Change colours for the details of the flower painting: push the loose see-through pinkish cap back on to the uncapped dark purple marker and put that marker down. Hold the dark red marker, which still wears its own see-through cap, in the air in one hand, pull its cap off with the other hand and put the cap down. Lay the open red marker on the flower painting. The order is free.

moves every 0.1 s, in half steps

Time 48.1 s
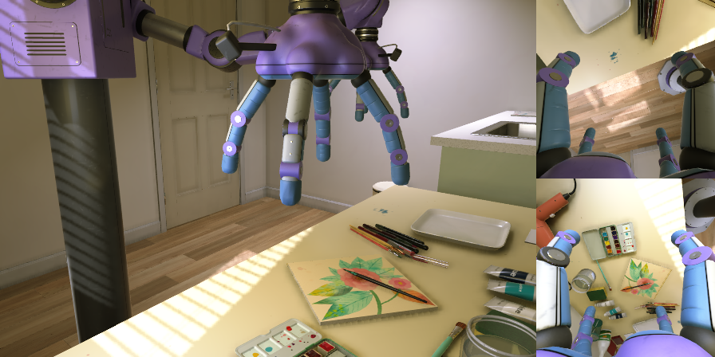C515 R517528374500600500528500596195t500390679i609500679m500609679r391500679 L567523524500600500472500404195t500610679i610500679m500390679r390500679

hold
hold
R501502503
R501504507503500497500
R503506512506500496500
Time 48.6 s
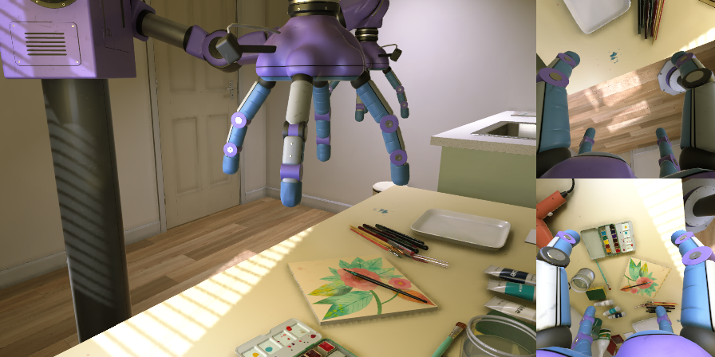C515 R517528375501600501528498596195t500390679i609500679m500609679r391500679 L567523524500600500472500404195t500610679i610500679m500390679r390500679

R506508516509500495500
R508510521511500494500
R507512527514500493500
R510514531515502491500
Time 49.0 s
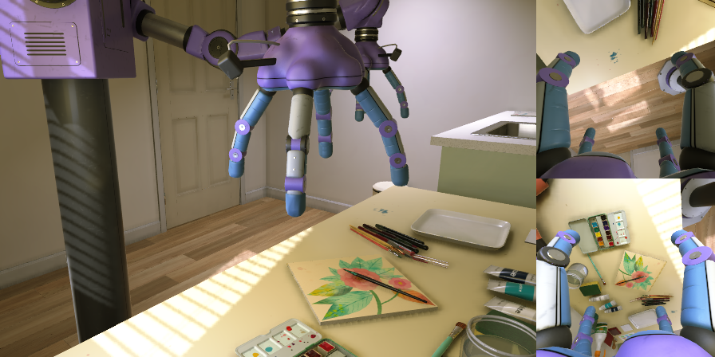C515 R518530380505599510528489595195t500390679i609500679m500609679r391500679 L567523524500600500472500404195t500610679i610500679m500390679r390500679

R514514537517502490500
R516512542519502487500
R517512545522504486500
R520510548524506485500
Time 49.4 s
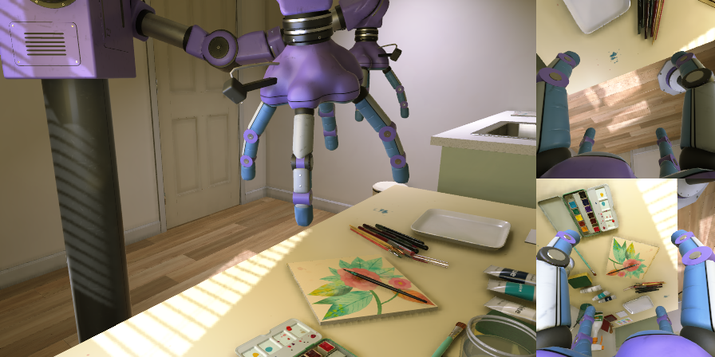C515 R522533390514596523528473592195t500390679i609500679m500609679r391500679 L567523524500600500472500404195t500610679i610500679m500390679r390500679

R523508552527506484500
R525504553528508482500
R528500554529510480500
R532496556531510479500
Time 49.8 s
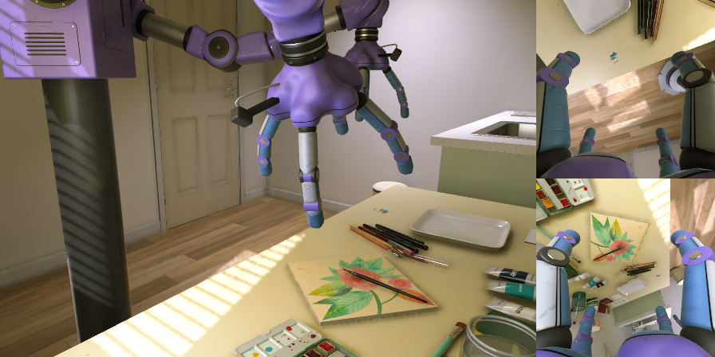C515 R528533402528587541529452583195t500390679i609500679m500609679r391500679 L567523524500600500472500404195t500610679i610500679m500390679r390500679

R534490557532512477500
R535486553532516477500
R537480549534520478500
R540476544537522477500
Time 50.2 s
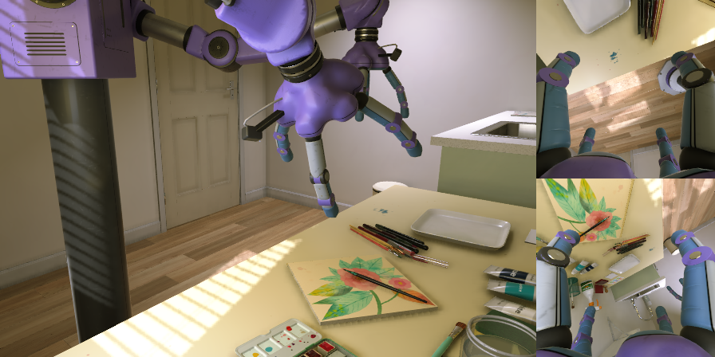C515 R536529413546570555529430566195t500390679i609500679m500609679r391500679 L567523524500600500472500404195t500610679i610500679m500390679r390500679

R540472538537524477500
R542468529537528477500
R540466522536530479500
R540466513536532479500
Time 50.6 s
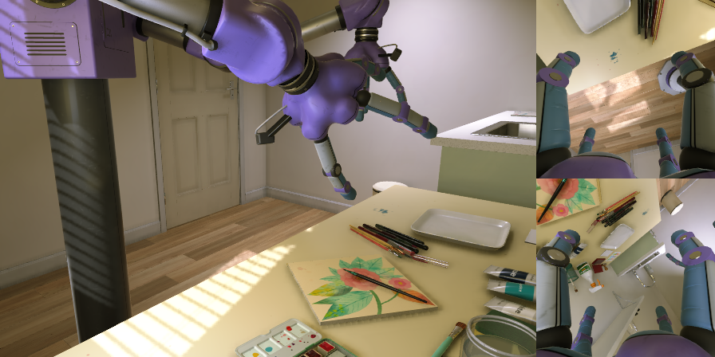C515 R545522419566547559528412539195t500390679i609500679m500609679r391500679 L567523524500600500472500404195t500610679i610500679m500390679r390500679

R538468504535536481500
R534470493536538483500
R530474483536540488500
R527480475535542489500
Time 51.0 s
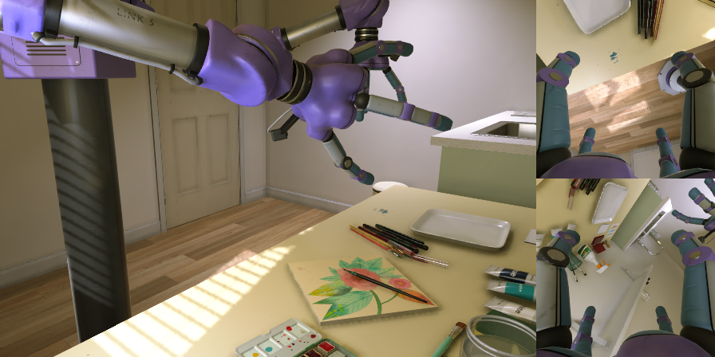C515 R552515417584526547525404508195t500390679i609500679m500609679r391500679 L567523524500600500472500404195t500610679i610500679m500390679r390500679

R521488468535544491500
R514496463533544495500
R507506459531544499500
R502516457531546503500
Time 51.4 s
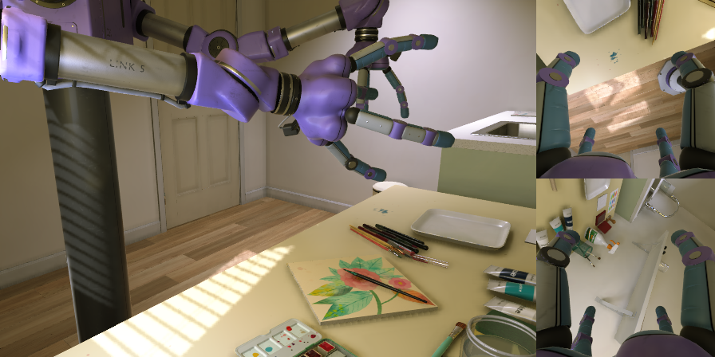C515 R555514408596516523521405478195t500390679i609500679m500609679r391500679 L567523524500600500472500404195t500610679i610500679m500390679r390500679

R493528457530546507500
R486538459528544510500
R477546463528542515500
R472554470528540517500
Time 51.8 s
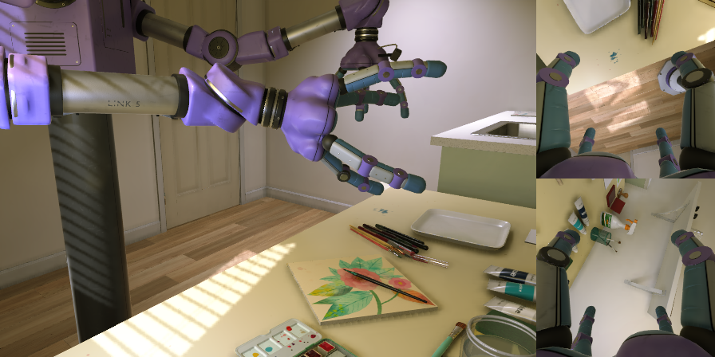C515 R552523398597523496518414452195t500390679i609500679m500609679r391500679 L567523524500600500472500404195t500610679i610500679m500390679r390500679

R468560473524538520500
R472558470519536522500
R482554461511534525500
R494550456506530527500
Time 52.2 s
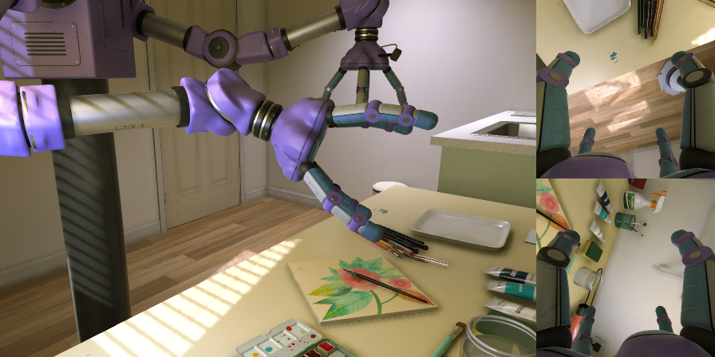C515 R547536390589539476517423438195t500390679i609500679m500609679r391500679 L567523524500600500472500404195t500610679i610500679m500390679r390500679

R496548459502526529500
R495548472501522531500
R496548485502516534500
R499546497502510534500
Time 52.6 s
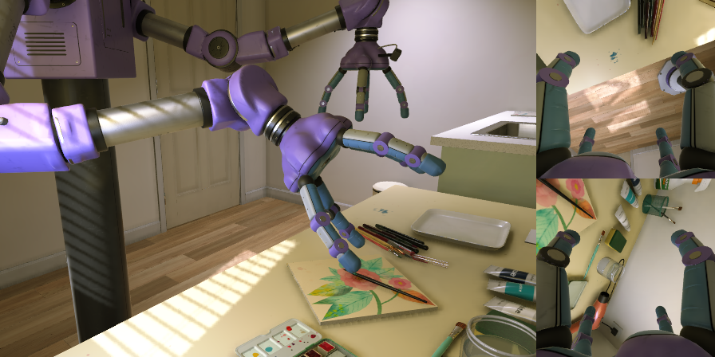C515 R545547385574558466525429434195t500390679i609500679m500609679r391500679 L567523524500600500472500404195t500610679i610500679m500390679r390500679

R500544509502506534500
R502540521505502533500
R506534531505496533500
R507528538505490533500
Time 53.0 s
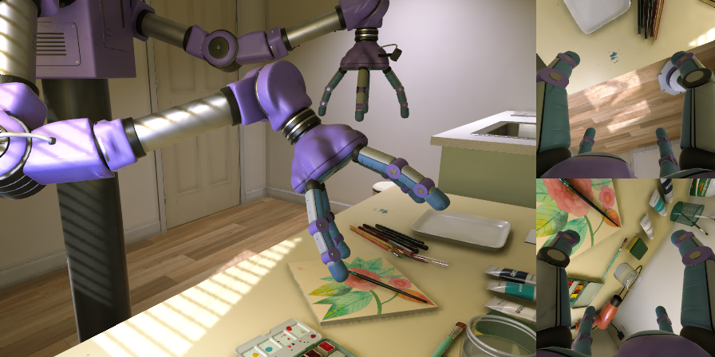C515 R545555390558575468542439433195t500390679i609500679m500609679r391500679 L567523524500600500472500404195t500610679i610500679m500390679r390500679

R508522545506488531500
R510518552507484527500
R510514557508482526500
R510508557506480525500
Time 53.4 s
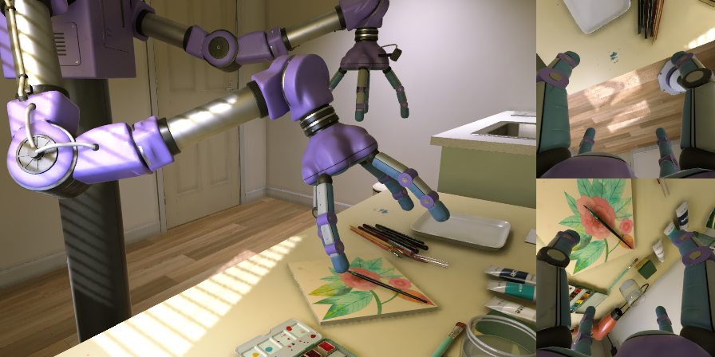C515 R547559401545587478561452437195t500390679i609500679m500609679r391500679 L567523524500600500472500404195t500610679i610500679m500390679r390500679

R511502560507478523500
R511498560507476518500
R510496557506476516500
R509494554506476516500
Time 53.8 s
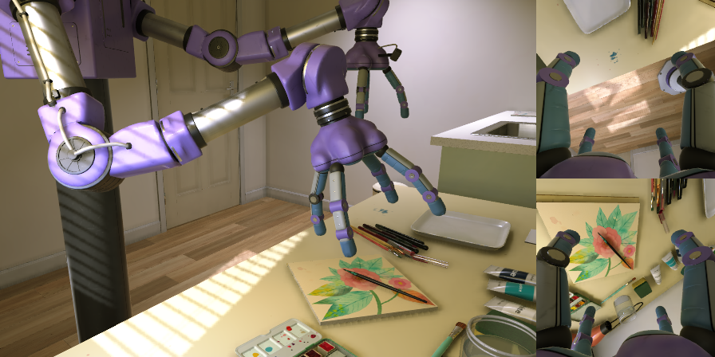C515 R548559414536593489577464448195t500390679i609500679m500609679r391500679 L567523524500600500472500404195t500610679i610500679m500390679r390500679

R508492550505478513500
R508490545504480511500
R507490543504480511500
R507490538505482509500
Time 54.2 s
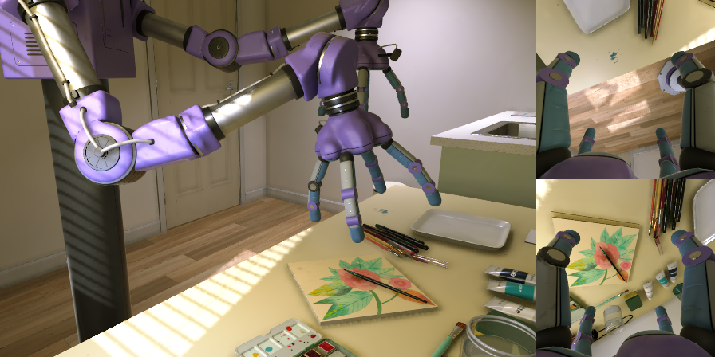C515 R549557424529596497587472460195t500390679i609500679m500609679r391500679 L567523524500600500472500404195t500610679i610500679m500390679r390500679

R505490533504484506500
R504490526502486505500
R504492521503490503500
R503494517501492503500
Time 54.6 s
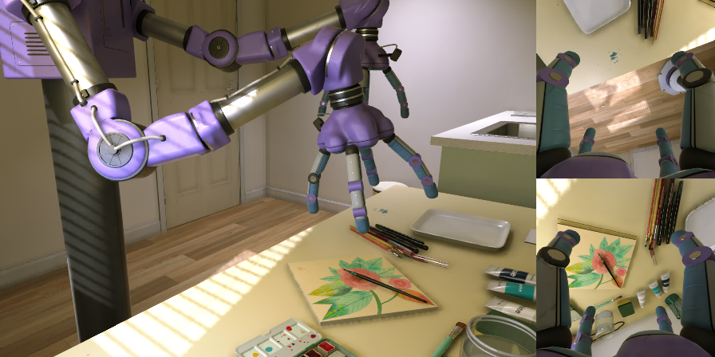C515 R550556429526596502591476467195t500390679i609500679m500609679r391500679 L567523524500600500472500404195t500610679i610500679m500390679r390500679

R502496510
R502498505500498500500
hold
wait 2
R501504507501500503500t500511500i490500500m500490500r510500500 L502504501498500499500t500489500i489500500m500511500r511500500
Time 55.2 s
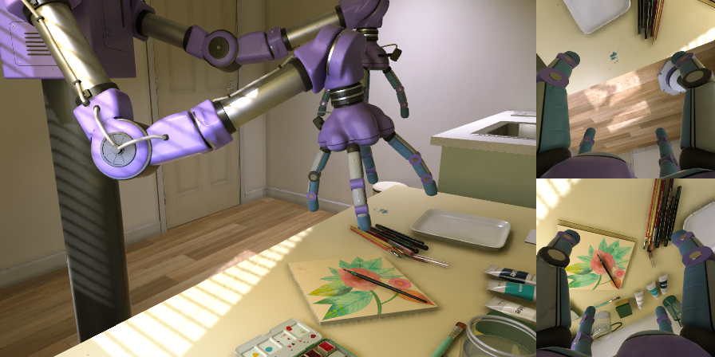C515 R550555431526597502592476469195t500390679i609500679m500609679r391500679 L567523524500600500472500404195t500610679i610500679m500390679r390500679

R503506517t500512500i488500500m500488500r512500500 L505510502495502498500t500488500i488500500m500512500r512500500
R507510529500500504500t500510500i489500500m500489500r511500500 L508518506492504494500t500490500i489500500m500511500r511500500
R508512536499500506500t500506499i490500499m500490499r510500499 L509524509488504492500t500493500i489500500m500511500r511500500
R510514542499500506500t500505500i489500500m500489500r511500500 L509528509486504492500t500495500i489500500m500511500r511500500
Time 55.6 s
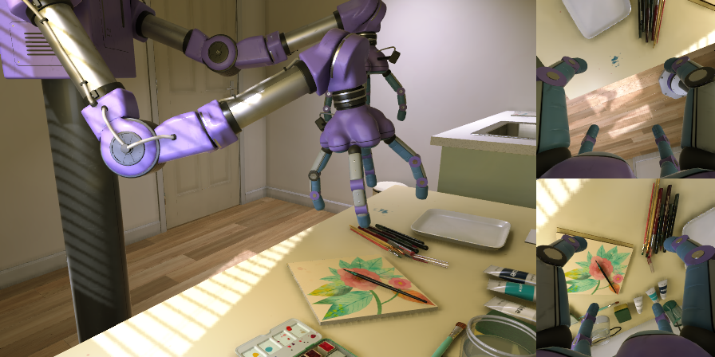C515 R551557436523597502593479469171t500404679i595500679m500595679r405500679 L568526525503600494470496405171t500596679i595500679m500405679r405500679

R511516544498500505500t500505500i489500500m500489500r511500500 L511528509484504491500t500495500i489500500m500511500r511500500
R511516544498500505500t500507500i488500500m500488500r512500500 L512528508484506491500t500494500i489500500m500511500r511500500
R511514544499500506500t500508500i489500500m500489500r511500500 L512528508486506492500t500492500i489500500m500511500r511500500
R510516542499500506500t500509500i488500500m500488500r512500500 L511528509486504492500t500492500i489500500m500511500r511500500
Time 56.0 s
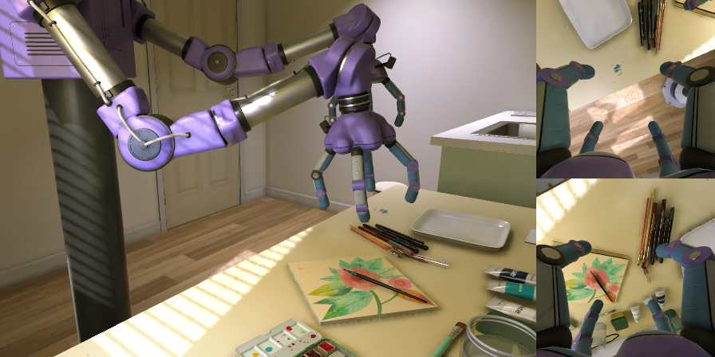C515 R553561445518598502594483469148t500413679i580500679m500580679r420500679 L571532526509598484466488407148t500588679i580500679m500420679r420500679

R510516542499500506500t500509500i488500500m500488500r512500500 L511528509484504493500t500491500i489500500m500511500r511500500
R511514544499500506500t500509500i488500500m500488500r512500500 L511528509484506493500t500491500i488500500m500512500r512500500
R511514544499500506500t500509500i488500500m500488500r512500500 L512530508484506493500t500491500i488500500m500512500r512500500
R509514543499500506500t500509500i488500500m500488500r512500500 L512528508484504491500t500491500i488500500m500512500r512500500
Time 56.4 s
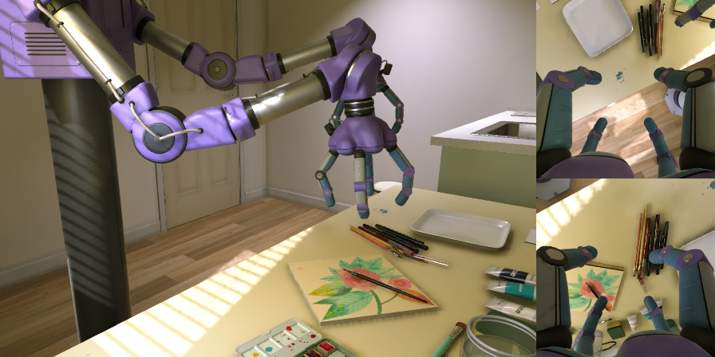C515 R555564454513599501594488469122t500424679i566500679m500566679r434500679 L573538527513595472461479410123t500576679i566500679m500434679r434500679

R509516543499500506500t500511500i488500500m500488500r512500500 L513528510486504492500t500491500i488500500m500512500r512500500
R511516544500500504500t500512500i488500500m500488500r512500500 L512528508485504493500t500489500i488500500m500512500r512500500
R510516542500500504500t500512500i488500500m500488500r512500500 L512530508484504493500t500488500i487500500m500513500r513500500
R510514542499500506500t500512500i488500500m500488500r512500500 L511528509484504493500t500488500i487500500m500513500r513500500
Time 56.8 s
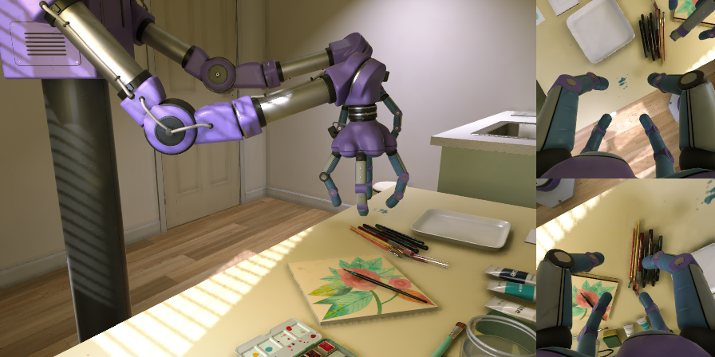C515 R557567463509600501595492469093t500439679i551500679m500551679r449500679 L576544529517591462457472414095t500563679i552500679m500448679r448500679

R511514544499500506500t500512500i487500500m500487500r513500500 L511528509484504493500t500487500i487500500m500513500r513500500
R511516544499500506500t500512500i487500500m500487500r513500500 L512528508484506493500t500487500i487500500m500513500r513500500
R509516543499500506500t500512500i487500500m500487500r513500500 L512528508485506493500t500487500i487500500m500513500r513500500
R510514542499500506500t500512500i487500500m500487500r513500500 L513528510485504493500t500487499i487500499m500513499r513500499
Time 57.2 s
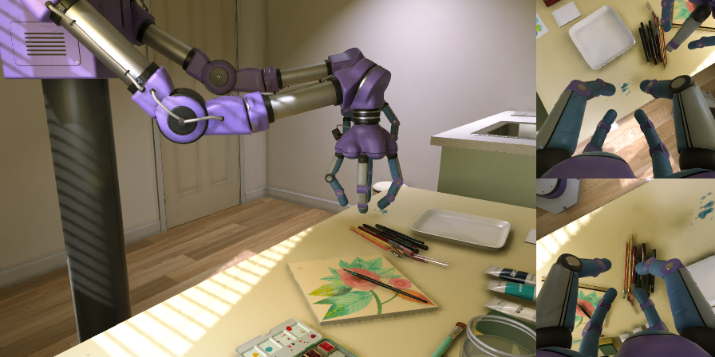C515 R559571473503600500595497469062t500454679i536500679m500536679r464500679 L579550530519585451453465419062t500546679i536500680m500464680r464500680

R510516542500500504500t500513500i487500500m500487500r513500500 L512526508485504493500t500487499i488500499m500512499r512500499
R509518535501500503500t500513499i493500499m500493499r507500499 L508522506487502494500t500487500i494500500m500506500r506500500
R505524524501500503500t500513500i493500499m500493499r507500499 L506514505491502496500t500489500i496500500m500504500r504500500
R502526510t500512500 Lt500498499i495500498m500505498r505500498
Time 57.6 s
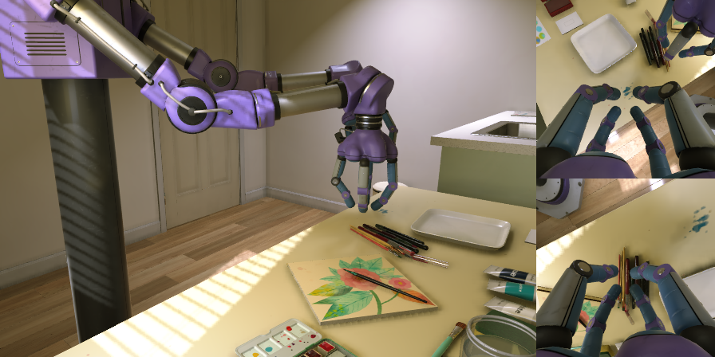C515 R561575480500600500595500469034t500471679i524500679m500524679r476500679 L581554531521580443449459424036t500529679i526500679m500474679r474500679

R500530504t500505497i488500495m500488495r512500495 Lt500491495i482500491m500518491r518500491
R500530500t500504500i499500500m500499500r501500500 Lt500497499i495500498m500505498r505500498
R501530498t500507497i490500495m500490495r510500495 Lt500489496i488500494m500512494r512500494
R501524498t500515493i483500490m500483490r517500490 Lt500483491i481500487m500519487r519500487
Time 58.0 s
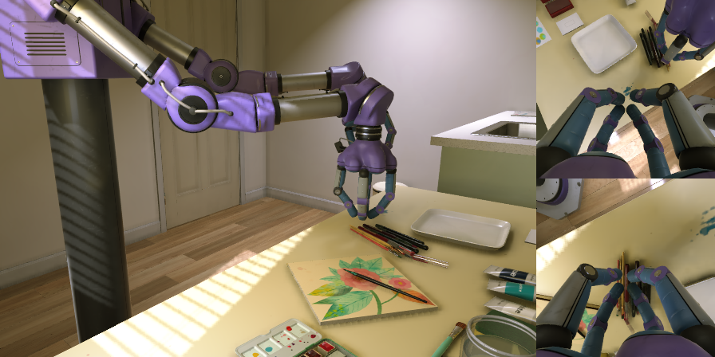C515 R561581480500600500595500469018t500480678i517500677m500517677r483500677 L581555532521579443449459424017t500522676i515500674m500485674r485500674

R500516500t500501500i499500500m500499500r501500500 Lt500502503i510500505m500490505r490500505
Rt500494504i510500505m500510505r490500505 Lt500505503i505499503m500496503r495499503
Lt500508506i514499507m500487507r486499507
R500500500
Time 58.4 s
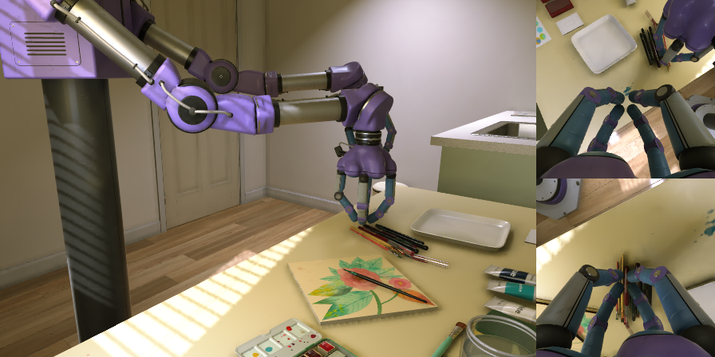C515 R561583480500600500595500469020t500480678i519500678m500519678r481500678 L581554531521579443449459424020t500522677i518500676m500482676r482500676

hold
hold
R500504500 Lm500499500
R500508500
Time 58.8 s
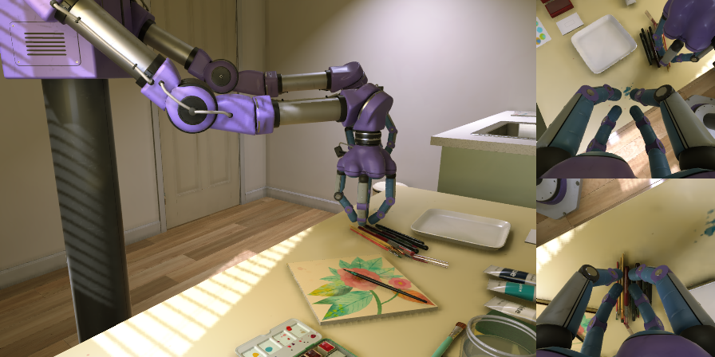C515 R561584480500600500595500469022t500479679i521500678m500521679r479500678 L581554531521579443449459424029t500524679i524500679m500476679r476500679

R501512498
R503514499
R504514502
R507510503
